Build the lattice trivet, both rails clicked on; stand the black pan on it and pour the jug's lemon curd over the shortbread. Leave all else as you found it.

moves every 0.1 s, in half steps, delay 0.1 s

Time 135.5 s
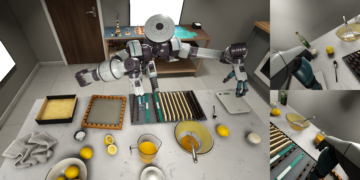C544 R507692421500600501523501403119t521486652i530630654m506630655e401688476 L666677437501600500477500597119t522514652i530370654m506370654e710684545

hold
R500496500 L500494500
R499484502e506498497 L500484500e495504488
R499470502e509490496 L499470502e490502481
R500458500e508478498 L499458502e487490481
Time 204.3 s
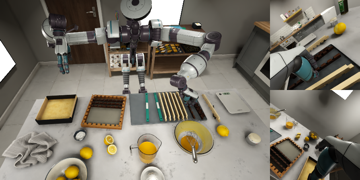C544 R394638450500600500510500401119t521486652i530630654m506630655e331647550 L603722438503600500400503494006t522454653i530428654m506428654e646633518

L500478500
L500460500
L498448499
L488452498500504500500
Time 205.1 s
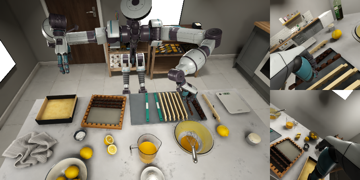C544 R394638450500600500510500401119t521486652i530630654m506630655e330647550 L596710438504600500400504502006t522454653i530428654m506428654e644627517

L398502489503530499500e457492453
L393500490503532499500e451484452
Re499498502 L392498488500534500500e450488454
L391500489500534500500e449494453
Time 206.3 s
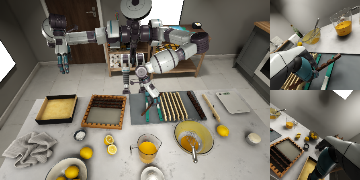C544 R394638450500600500510500401119t521486652i530630654m506630655e330647550 L531710431506600499425505566006t522454653i530428654m506428654e609621489

L394500489500534500500e439500470
L394504489500534500500e438502472
L392498488499534502500e436496475
L393502490500534500500t500491497i500507498e431504475
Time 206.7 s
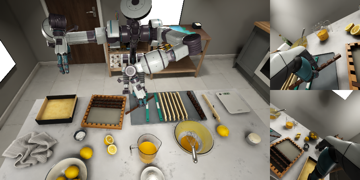C544 R394638450500600500510500401119t521486652i530630654m506630655e330646550 L505710428506600498446505584006t522454653i530428654m506428654e595621482

L394500489500532500500e432502478
L392500488499532502500e437504481
L392500488499534502500e438504484
L394502489499534502500e437506485
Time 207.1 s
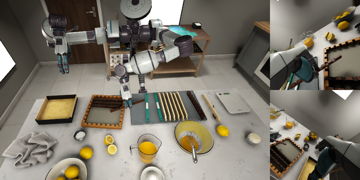C544 R394638450500600500510500401119t521486652i530630654m506630655e330646550 L481710426506600497468505595006t521454653i530428654m506428654e579621477

L394500489499534502500e434510486
L394500489497534501500e438512488
L398502489497532501500e439510491
L412510490499528502500e445514492
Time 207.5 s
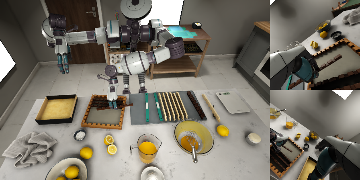C544 R394638450500600500510500401119t521486652i530630654m506630655e330646550 L459710424506600495493506600006t521454653i530428654m506428654e565623474

L427516491499522502500
L451518493499516502500
L472516496499510502500
L490510497
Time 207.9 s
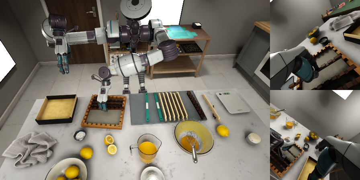C544 R394639450500600500510500401119t521486652i530630654m506630655e330646550 L444713422506600494508506600006t521454653i530428654m506428654e554626473

L498504499
hold
hold
L500500504499500502500
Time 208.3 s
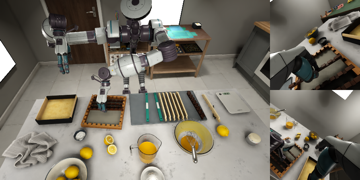C544 R394638450500600500510500401119t521486652i530630654m506630655e330646550 L444714422505600493508506599006t521454653i530428654m506428654e553628473

L498500512501500503500
L497500517500502504500
L499500518
L500500512501500503500
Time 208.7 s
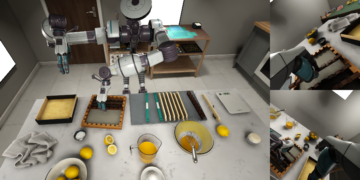C544 R394638450500600500510500401119t521486652i530630654m506630655e330646550 L443714424503600493509507599006t521454653i530428654m506428654e554628473

L498500503502500501500
L498500499
hold
L500500500e497494501
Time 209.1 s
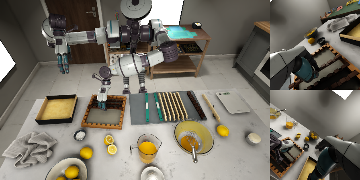C544 R394638450500600500510500401119t521486652i530630654m506630655e330646550 L443714426502600494509506599006t521454653i530428654m506428654e555628473

L500504500e493494501
L500508500
L500510500501500498500
L500512500
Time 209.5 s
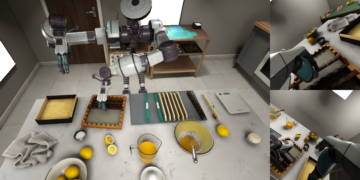C544 R394638450500600500510500401119t521486652i530630654m506630655e331647550 L443715426502600494509506599006t521454653i530428654m506428654e555628473

L497512501
L496510500
L498510499498500503500
L500512500499500506500
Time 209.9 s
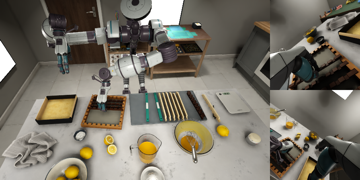C544 R394638450500600500510500401119t521486652i530630654m506630655e330647550 L442717426503600494509506599006t521454653i530429654m506428654e554629472

L503516499
L503516499501500503500
L502512501
hold
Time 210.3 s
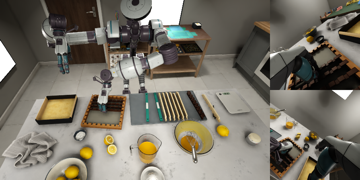C544 R394638450500600500510500401119t521486652i530630654m506630655e330647550 L443720426500600494509506599006t521454653i530429654m506428654e555632472

hold
Lt501493498i499505498m500503499
Lt500498500i500502500m500501500
Lt500501500i500499500m500499500
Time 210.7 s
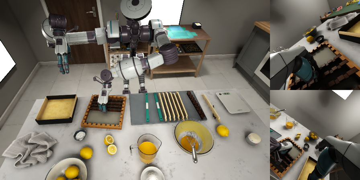C544 R394638450500600500510500401119t521486652i530630654m506630655e330647550 L443720426500600494509506599006t521454653i530428654m506428654e556632472

hold
Lt500501500i500499500m500499500
Li500499500m500499500
Lt500502500i500499500m500499500
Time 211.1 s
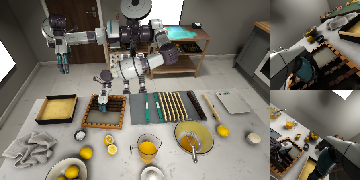C544 R394638450500600500510500401119t521486652i530630654m506630655e330647550 L443720426500600494509506599008t521455653i530427654m506426654e556632472

hold
L500498500t500503500
L500490500
L500476500i500501500
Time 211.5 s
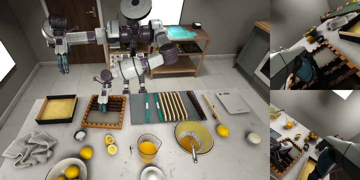C544 R394639450500600500510500401119t521486652i530630654m506630655e330647550 L443720426500600494509506599010t521456652i530426654m506426654e556632472

L502458501500502500500t500502500e509470505
L509446500i500499500m500499500e517462507
L526452503500506500500e535466508
L548468504500510500500e560478508
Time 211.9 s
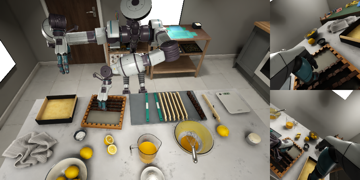C544 R394638450500600500510500401119t521486652i530630654m506630655e330647550 L444711426500600493511507599013t521459652i530426654m506425654e557627473

L574488507500516500500t501501500e589488513
L592496508499520502500e607494519
L603500509501522503500e622496527
L609498511502524501500t500500501e626492536
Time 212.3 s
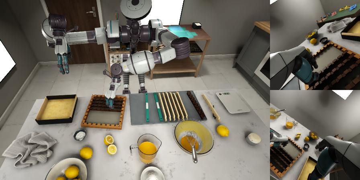C544 R394639450500600500510500401119t521486652i530630654m506630655e330646550 L460708427499600493523507597014t521459652i530425654m506425654e574624476

L610498512500524500500i500499500e627496544
L609500511500524500500e621498550
L609500511502524501500e617498557
L609502511502524501500e610496562
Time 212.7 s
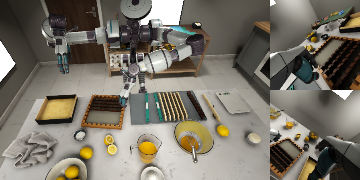C544 R394638450500600500510500401119t521486652i530630654m506630655e330646550 L483708430497600493540508591014t521459653i530424654m506425654e601623484

L610500509502524501500e604494568
Re501500498 L610498509502526501500e600496572
L610500512500526500500e593498575
L610496509500524500500e585490577
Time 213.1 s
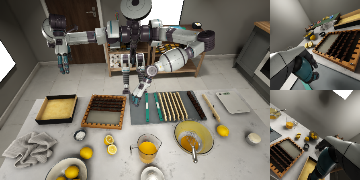C544 R394638450500600500510500401119t521486652i530630654m506630655e330647550 L507708432496600493556508582014t521459653i530424654m506425654e624623498

L610504512502524501500e576494577
L608498508502524501500e570498576
L610500509500524500500e564508575
L611500507500524500500e563518576
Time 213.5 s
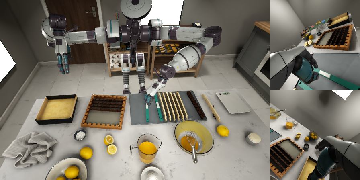C544 R394638450500600500510500401119t521486652i530630654m506630655e330646551 L530708434494600494570508571014t521459653i530424654m506425654e641622515

L611500507502524501500e557536571
L609496506502524501500e553546569
L610500509500524500500e546548565
L611500510500524500500e541548562
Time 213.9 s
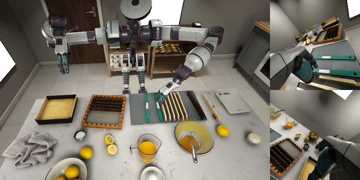C544 R394638450500600500510500401119t521486652i530630654m506630655e330647550 L554708436493600495582509557014t521459653i530424654m506425654e654628531

L610500509503526499500e531540552
L610500509503526499500e522532542
L610500509503524499500e517526535
L610500509502524501500e515520534
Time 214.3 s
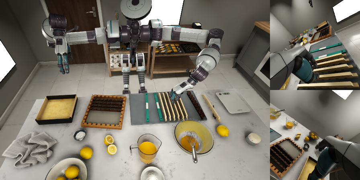C544 R394638450500600500510500401119t521486652i530630654m506630655e330646550 L578708438492600496591509541014t521459653i530424654m506425654e661637543

L608506508500526500500e509516521
L605512509501524498500
L592524508503520499500
L577538506503518499500
